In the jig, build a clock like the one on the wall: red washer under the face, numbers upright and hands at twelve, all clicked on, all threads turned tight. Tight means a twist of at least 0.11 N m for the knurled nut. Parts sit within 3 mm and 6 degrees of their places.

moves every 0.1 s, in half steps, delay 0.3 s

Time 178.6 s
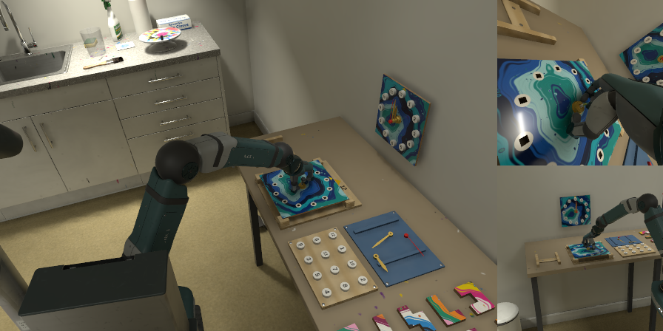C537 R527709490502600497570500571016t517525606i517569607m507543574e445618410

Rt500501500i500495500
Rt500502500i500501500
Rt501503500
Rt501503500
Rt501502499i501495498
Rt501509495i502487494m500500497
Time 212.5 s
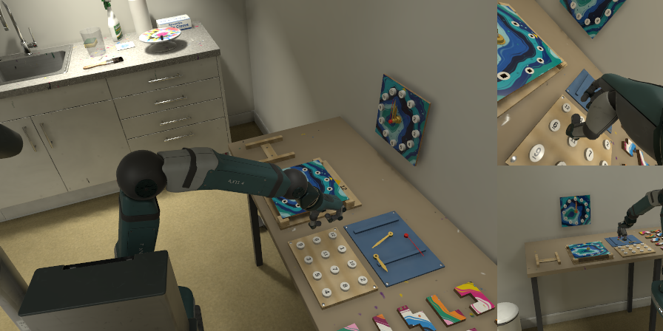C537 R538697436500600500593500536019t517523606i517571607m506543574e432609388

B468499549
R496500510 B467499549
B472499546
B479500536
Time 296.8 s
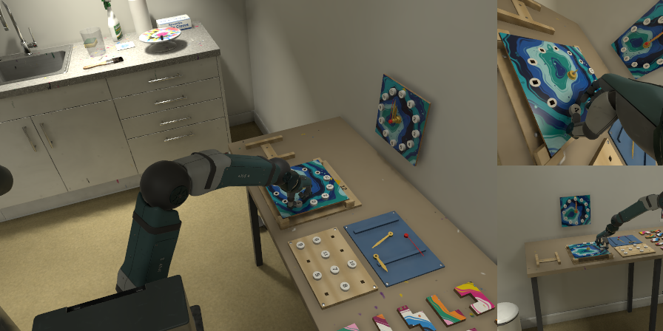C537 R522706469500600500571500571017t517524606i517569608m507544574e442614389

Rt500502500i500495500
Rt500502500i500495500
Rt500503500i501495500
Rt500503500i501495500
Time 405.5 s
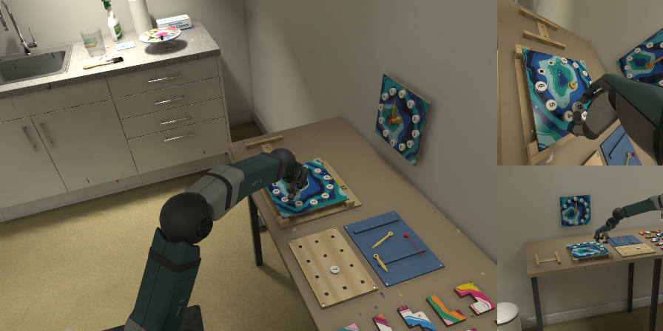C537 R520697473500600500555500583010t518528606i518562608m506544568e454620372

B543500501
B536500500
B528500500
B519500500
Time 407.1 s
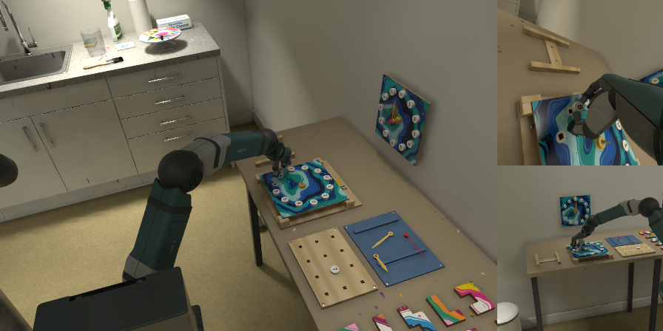C537 R511706507500600500555500583010t518528606i518562608m506544568e445622410

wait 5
R479500511
R476502511
R478506509
R481508509
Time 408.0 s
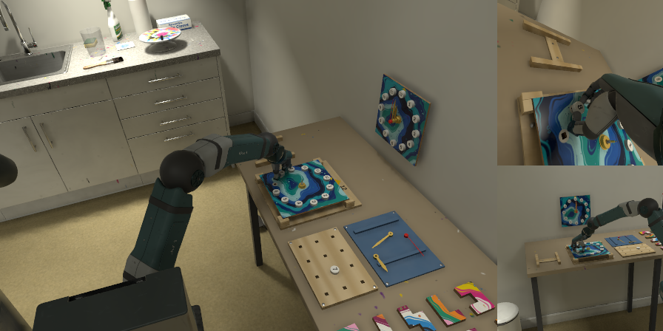C537 R511708507500600500555500583010t518528606i518562608m506544568e446623411

R481508509
R481508509
hold
hold
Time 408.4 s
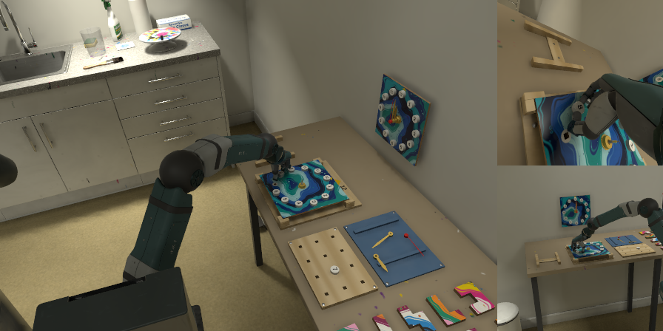C537 R511709507500600500555500583010t518528606i518562608m506544568e446623411

hold
Rt500501500i500498499
Rt500500501i500499500
Rt500498500i500502500
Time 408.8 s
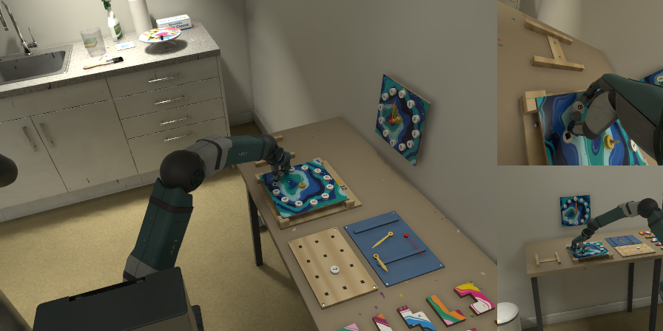C537 R511709507500600500555500583010t518528606i518562608m506544568e446623412

Rt500495501i500504500
Ri500504500
Rt499497500i499504500
Rt499501499i499503500m500500503
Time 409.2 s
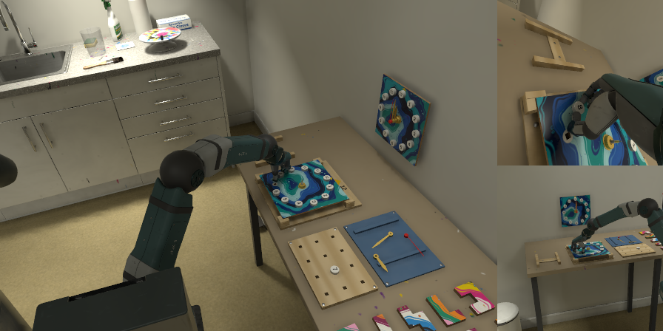C537 R511709507500600500555500583012t518527607i518564608m506544568e446623412

Rm500500505
R483496509
R483490509i500501500
R483486509m500500501
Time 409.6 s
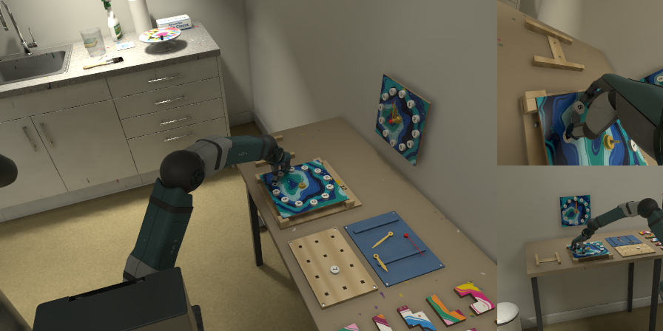C537 R510710507500600500555500583017t517524607i517568608m506544569e446623412

R481484509m500500501
R481488509m500500501
R482494511m500500501
hold
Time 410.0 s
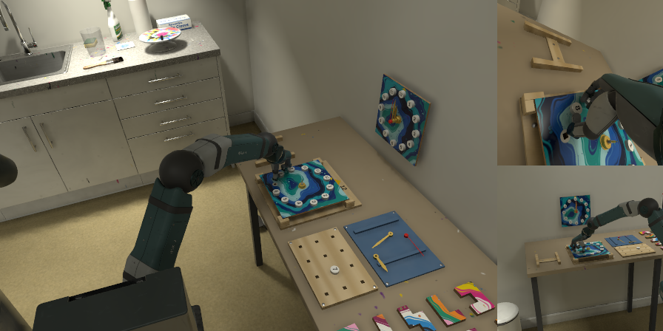C537 R511707507500600500555500583016t517525606i517569608m506544573e445623411

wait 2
R479502508t501505500i501495500
R476502508
Ri501495500
Ri500495500
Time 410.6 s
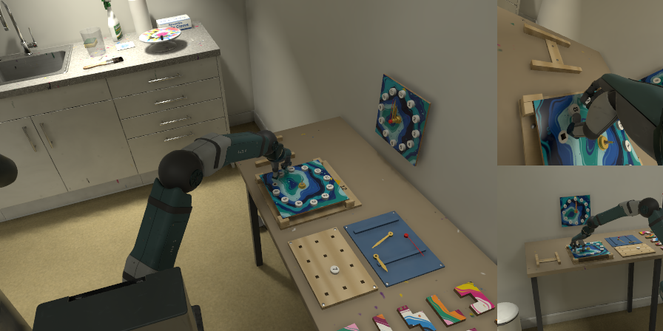C537 R511706507500600500555500583016t517525606i517569608m506544574e445623411

Rt500501500i500495500
Rt499497500i500495500
Ri501495500
Ri501495500
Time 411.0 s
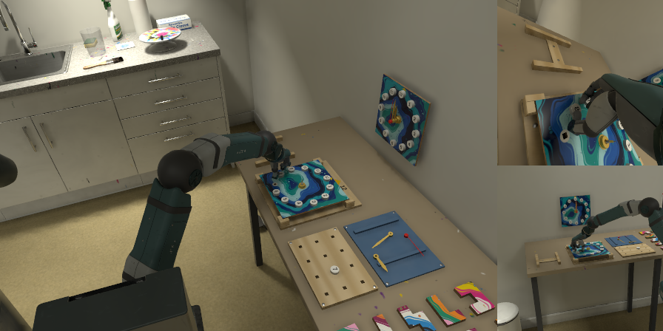C537 R510706507500600500555500583009t518530606i518564608m506544574e445622411

Rt500498500i501495500
Ri500495500
R483506509i500495500
R483510509t501506498i501496497m500500499
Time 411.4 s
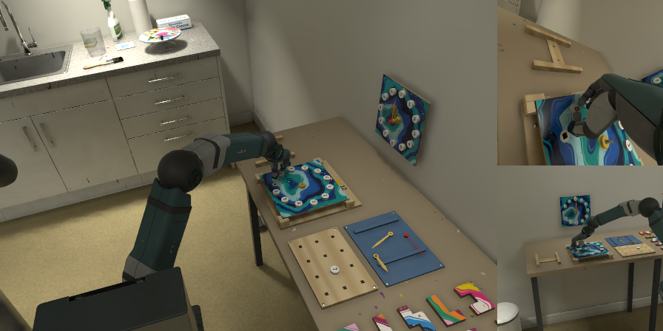C537 R510706507500600500555500583008t517527606i519558608m506544574e445622411

R482514511t501505500i501497499m500500501
R481514509i500499500m500500501
R481514509t500504501m500500501
R482518508t500504500
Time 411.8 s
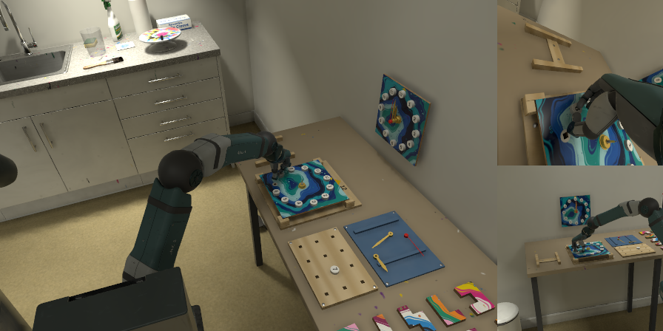C537 R510707507500600500555500583006t517527606i519552608m506543574e445623411

R482524508t500504500
R482528508t500504501
R480532506t500504501
R480536506
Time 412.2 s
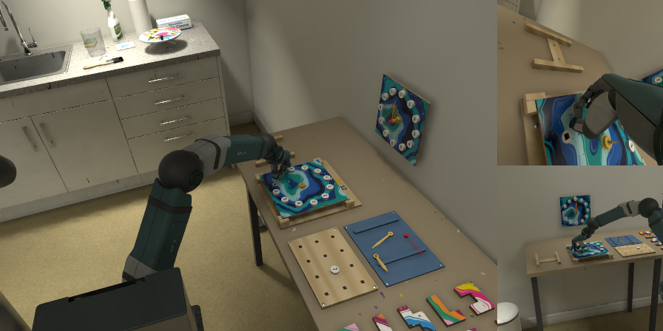C537 R510708507500600501555499583000t518534605i520550606m506543574e445623411

Rt500504501
Rt500503502
hold
R481536509t500499502
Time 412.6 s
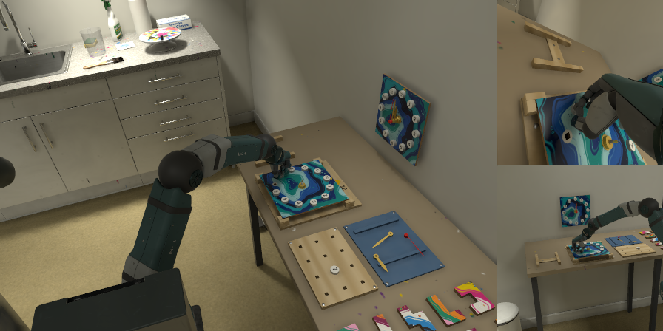C537 R510708507501600501555498583000t517537605i520550605m506543574e445623411

R481532509t501501500i500500501m500500499
R481516509t501497501i499505502
R479494508t500491503i498514503m499500500
R481472509t499487502i497519503m500500501
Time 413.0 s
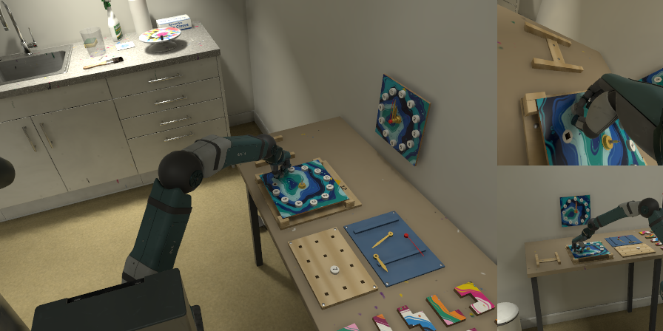C537 R510708507501600501555498583000t517538605i520550605m506543574e445623411

R483454506t500488501i498517502
R486452500t500492500i499509500
R487462496t500496500
R491478483499506499500
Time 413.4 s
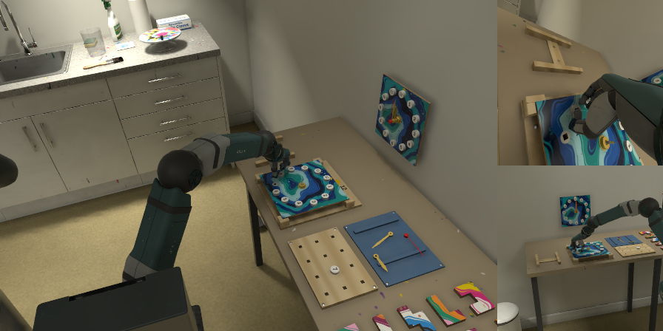C537 R510705507500600500555500583010t517529606i518565608m506543574e445623411

R496492469499508499500
R502498448499512499500
R508500430499514499500
R513498419499516499500
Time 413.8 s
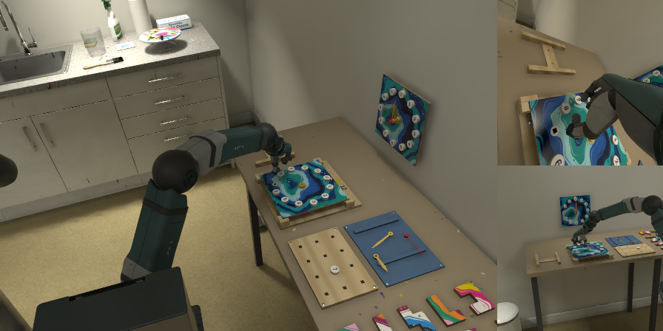C537 R511698503500600500557500582019t517523606i517571608m506543575e443620407

R515498413499518499500
R515500413499518499500
R516500419499516499500
R511500439499514499500
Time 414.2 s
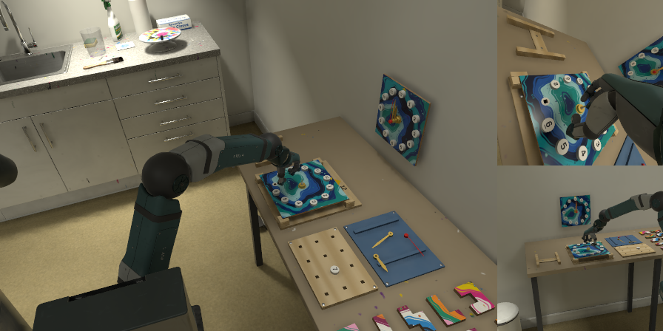C537 R516697486500600500565500576019t517523606i517571608m506543575e441615398

R506500459499510499500
R498502482
R493502499
hold
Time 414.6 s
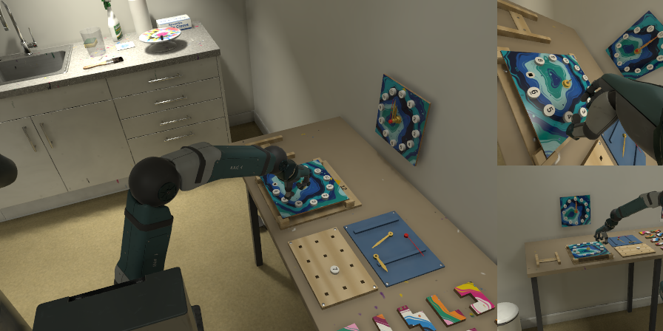C537 R521697469500600500573500569019t517523606i517571608m506543575e437611389

hold
hold
hold
B497500500
B488500501
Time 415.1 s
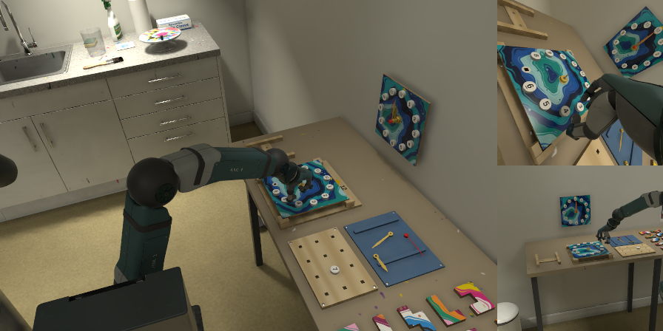C537 R522697467500600500573500568019t517523606i517571608m506543575e437611388

R488500508500502500500 B475500501
B462500500
B451500499
B443500500
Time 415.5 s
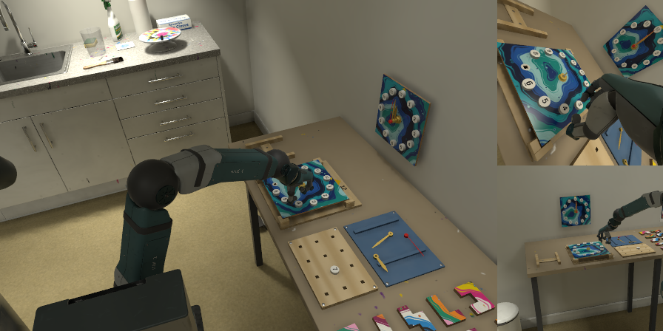C537 R523697464500600500573500568019t517523606i517571608m506543575e438611386

B438500500
B436500500
B438500500
B443500501
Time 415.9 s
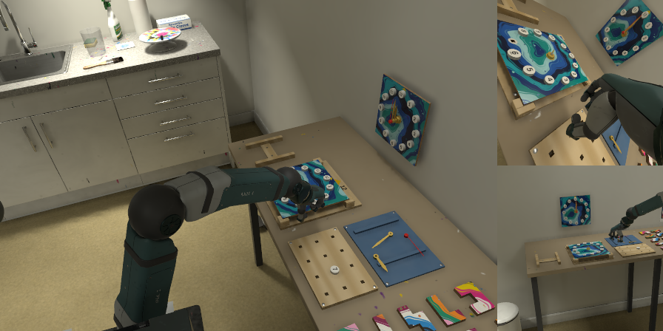C537 R529697443500600500573500568019t517523606i517571608m506543575e443611367

B450500500
B459500500
B471500500
B485500500
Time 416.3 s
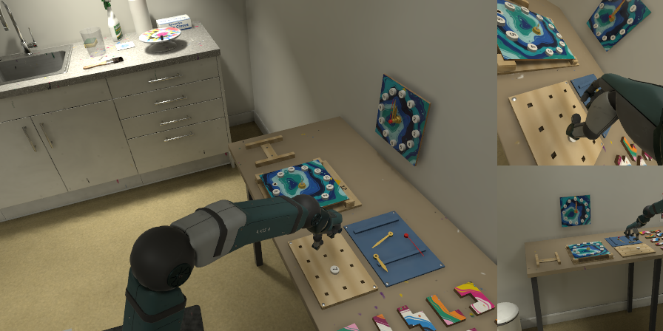C537 R536697418500600500573500568019t517523606i517571608m506543575e451611341

hold
hold
hold
hold
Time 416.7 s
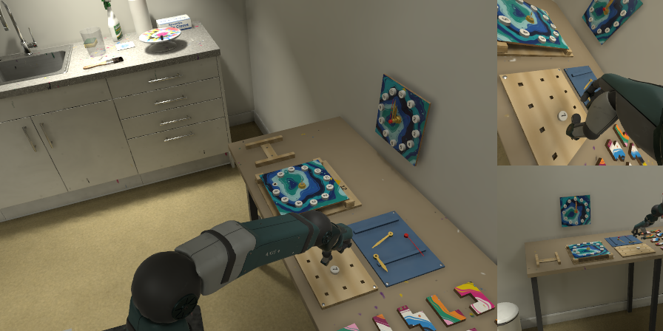C537 R540697408500600500573500568019t517523606i517571608m506543575e454611329

hold
hold
R489502509
R492500509
hold
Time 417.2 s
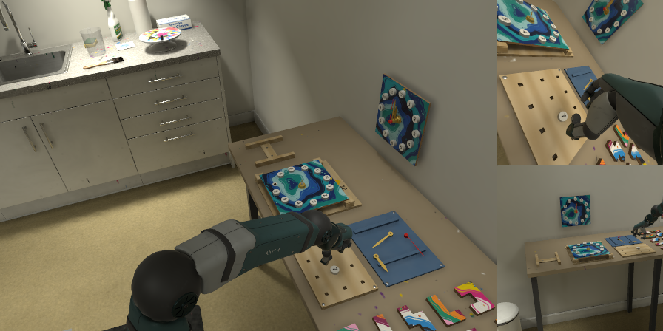C537 R539697408500600500573500568019t517523606i517571608m506543575e454611329

hold
hold
hold
hold
R489502509
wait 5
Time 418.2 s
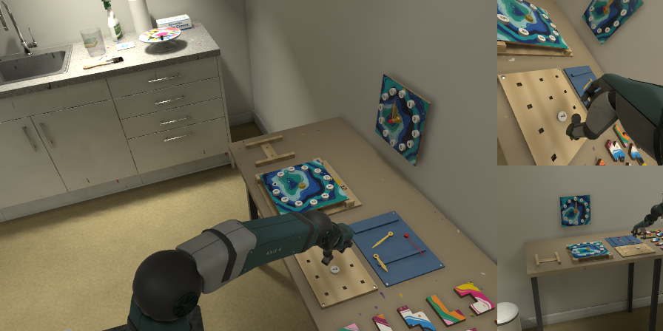C537 R540697408500600500574500568019t517523606i517571608m506543575e455611329

hold
R489522509t500501500i500499500
R489546509
R490566510
R490570510499502499500
R489562509
R488544508
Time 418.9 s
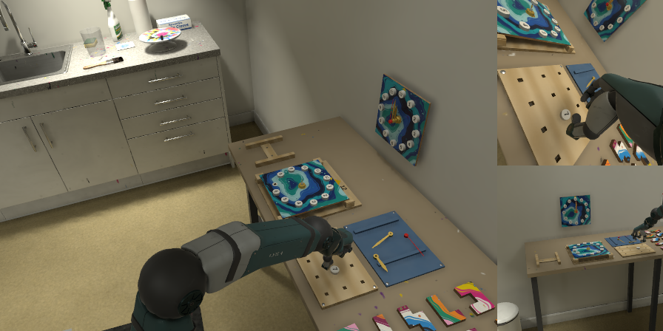C537 R540703408500600500574500568018t517524606i517570608m506543575e456611330

R488522508
R489508509
hold
hold
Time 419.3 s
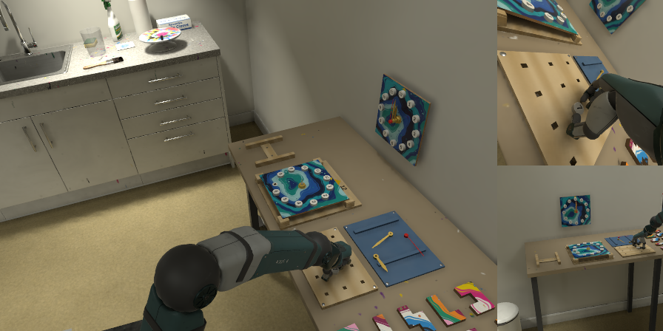C537 R540715408500600500574500568017t517524606i517570608m506543575e461614334

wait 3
Rt500504500i500495500
hold
Ri501495500
Rt501503500i501495500
Ri501495500
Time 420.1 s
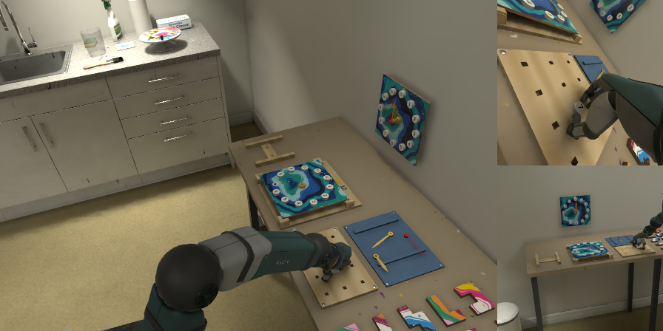C537 R541715408500600500574500568017t517525606i517569608m506543575e461614335

Rt500498500i500499500
Rt500499499i500499499m500500498
Rm500500497
Rt500503499i500497499
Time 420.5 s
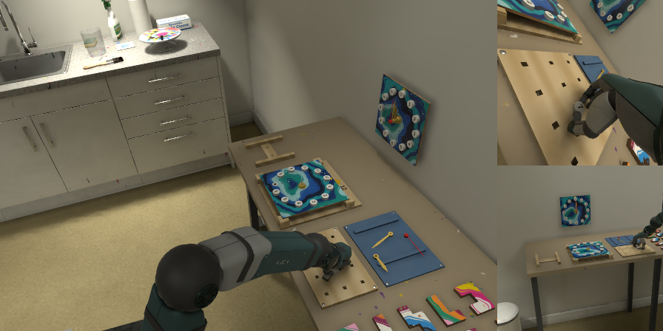C537 R541715408500600500574500568010t517528607i518563608m506543575e461614335

Rm500500497
Rm500500497
Rm500500497
hold
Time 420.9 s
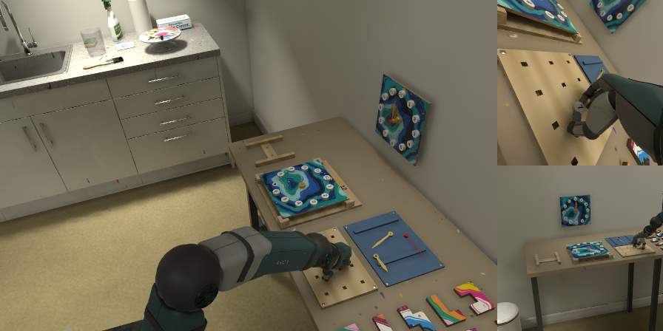C537 R541715408500600500574500568011t517527606i518563608m506544572e461614335

R489496509
R489486509
R489468509
R488448510
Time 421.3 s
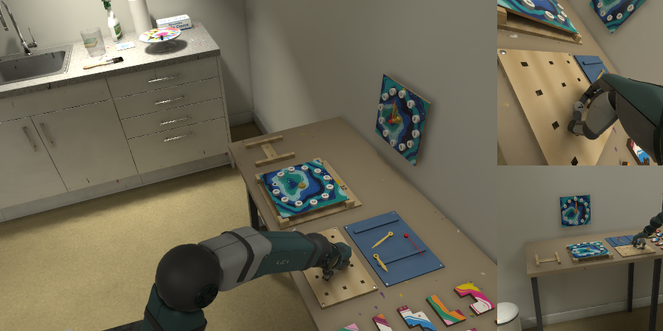C537 R541715408500600500574500568010t517529606i518563608m506544569e461614335

R480434501
R466430487
R458442477
R454470473
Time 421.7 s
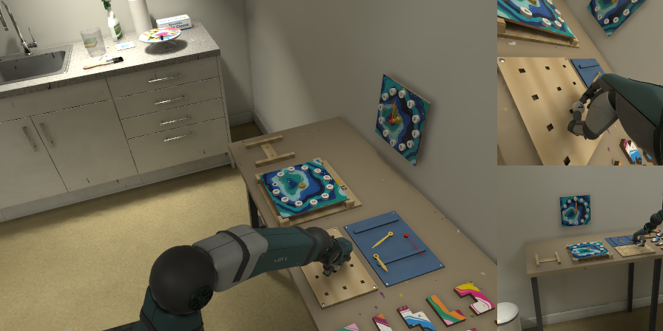C537 R541709408500600500574500568010t517529606i518563608m506544569e459613332

R461490483500502500500
R476498497
hold
hold
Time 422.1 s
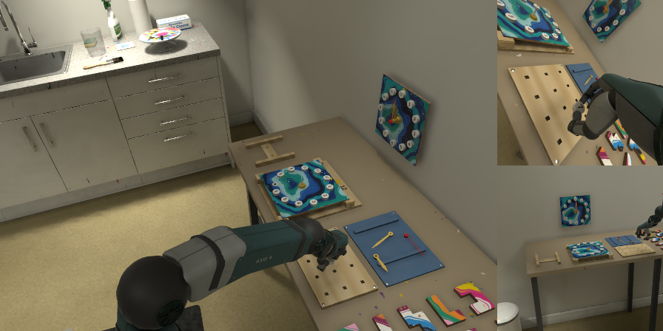C537 R535697402500600500574500567010t517529606i518563608m506544569e450609324

hold
B502500500
B509500500
B519500500
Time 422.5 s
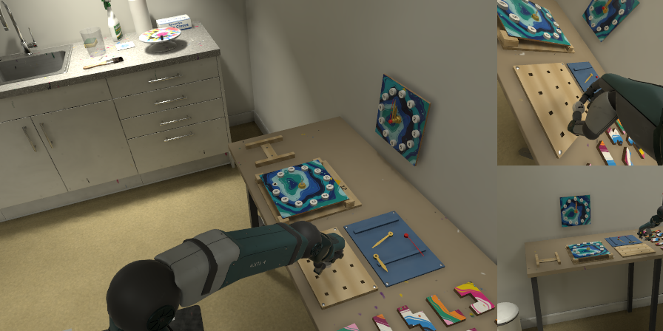C537 R533697400500600500574500567010t517529606i518563608m506544569e448608323

B530500500
B540500501
B548500501
B554500501
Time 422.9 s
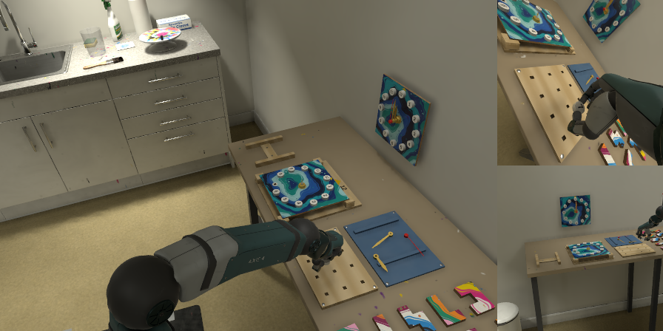C537 R532697403500600500574500567010t517529606i518563608m506544569e447608327

B560500501
B565500501
B568500501
B568500501
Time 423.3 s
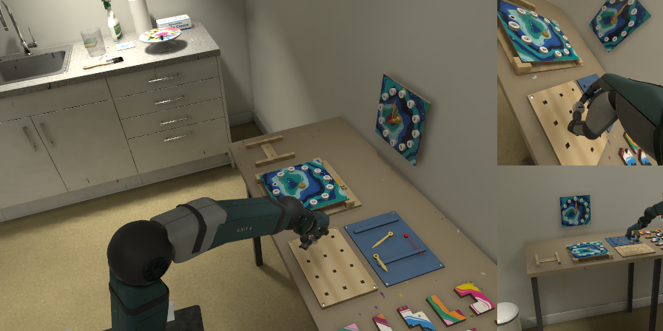C537 R527697423500600500574500567010t517529606i518563608m506544569e441608345

B568500501
B566500500
B563500500
B557500501
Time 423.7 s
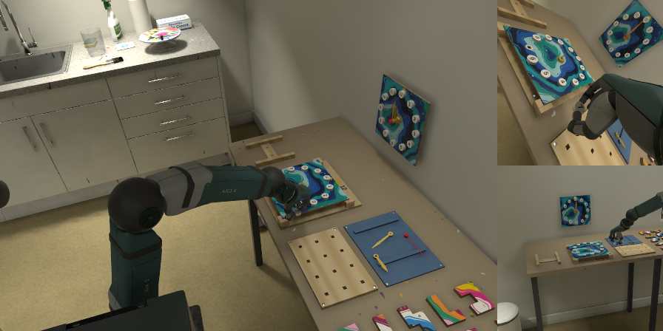C537 R518697451500600500574500567010t517529606i518563608m506544569e433608373

B550500501
B543500501
B535500500
B525500500
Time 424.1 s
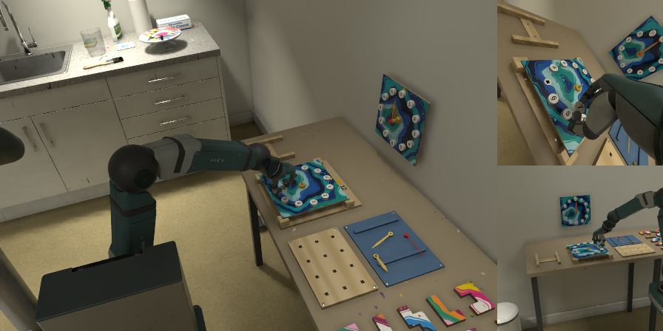C537 R510697477500600500574500567010t517529606i518563608m506544569e425608399

B515500500
hold
hold
hold
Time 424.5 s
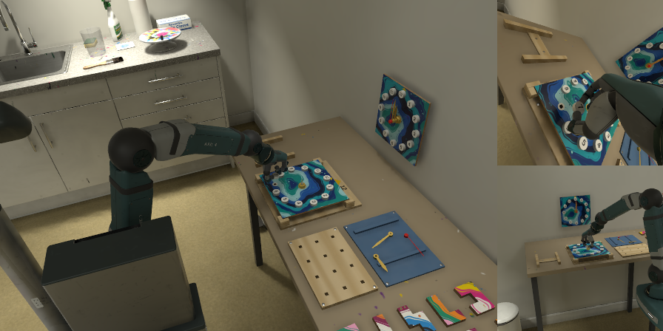C537 R505697492500600500574500567010t517529606i518563608m506544569e421608414

hold
R488524519
R488546524499498499500
R488552524
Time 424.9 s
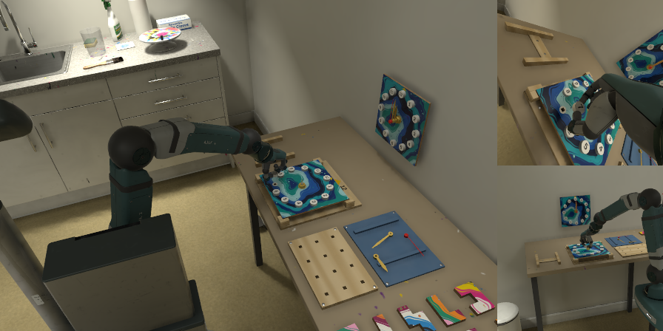C537 R505697493500600500574500567010t517529606i518563608m506544569e420608415

R486544517
R486526515
hold
hold
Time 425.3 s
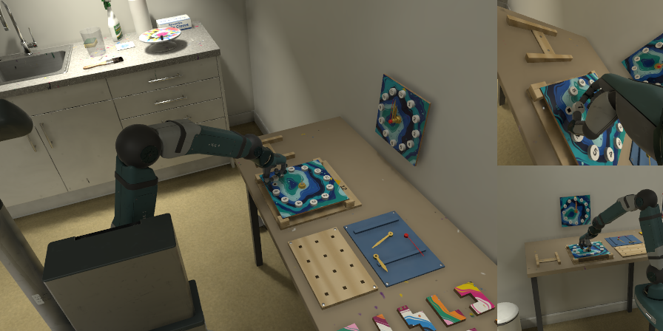C537 R505704495500600500573500568010t517529606i518563608m506544569e424609419

hold
hold
hold
hold
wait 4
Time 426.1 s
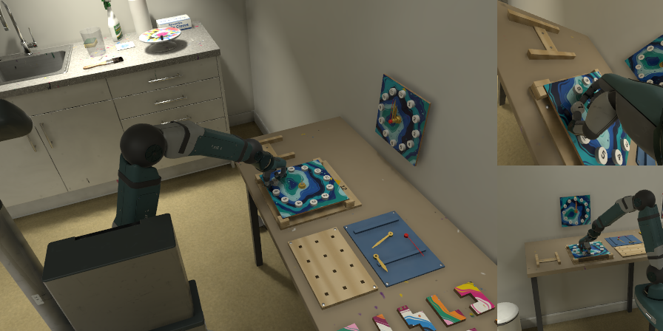C537 R505708496500600500573500568010t517529606i518563608m506544569e425610420

R486504509
R485508510
R485510510
R488510510
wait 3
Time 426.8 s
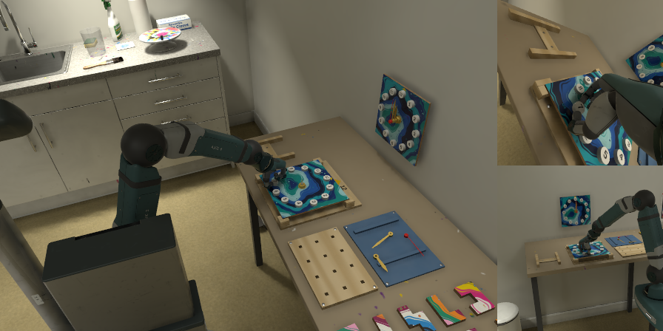C537 R505709496500600500573500569010t517529606i518563608m506544569e425610420

Rt499500500i500498499
Rt499500500i500499500
Rt500498500i500502500
Rt500496500i500505500
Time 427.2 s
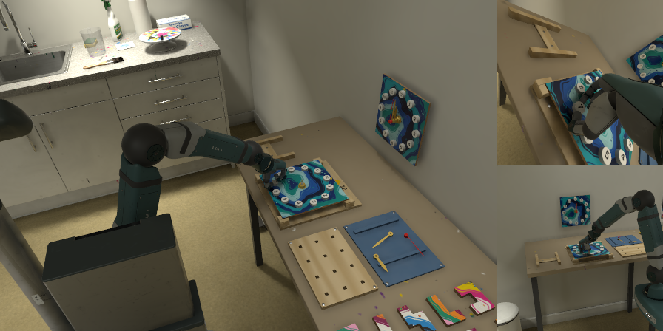C537 R505709496500600500573500569010t517529606i518563608m506544569e426610421

Rt500496500
Ri499504500
Rt500499500m500500503
Rt500501500m500500504
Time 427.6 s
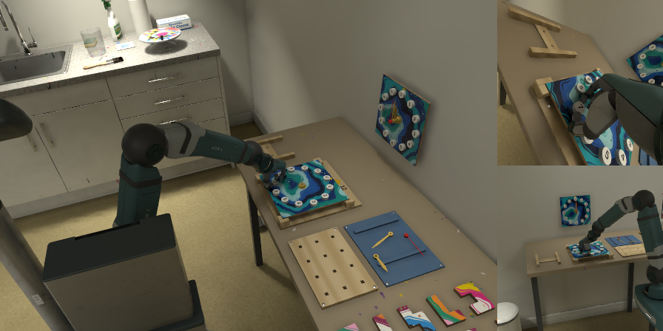C537 R505709496500600500573500569012t517527606i518565608m506544569e425610421

R486498509t500501500m500500504
R486490509m500500503
R488484510
R488484510
